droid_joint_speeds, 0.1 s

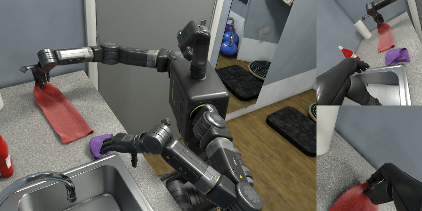R joints 91 26 -73 54 41 -99 83, 669 -315 975, -1 1 -100, 45 -89 -1, 0, tips 16 38 124, 22 51 126, 4 51 125, -12 47 122, -28 49 109. L joints 115 88 -83 129 107 -64 2, 366 267 1080, 13 -12 -98, -73 66 -17, 96, tips 15 9 124, 21 -103 125, 4 -102 126, -12 -103 122, -28 -102 104. Torso joints 252. Base. Camera 483 992 1920, -23 -74 -64, -97 23 9

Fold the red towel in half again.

[0.01, -0.05, 0.02, 0.13, -0.01, -0.20, 0.18, 1.00, 0.000, 0.000, 0.000, 0.000, 0.000, 0.000, 0.000, 0.000, 0.000, 0.000, 0.000, 0.000, 0.000, 0.000, 0.000, 0.00, 0.00, 0.00, 0.00, 0.00, 0.00, 0.00, 0.00, 0.000, 0.000, 0.000, 0.000, 0.000, 0.000, 0.000, 0.000, 0.000, 0.000, 0.000, 0.000, 0.000, 0.000, 0.000, 0.000, 0.000, 0.000, 0.00]
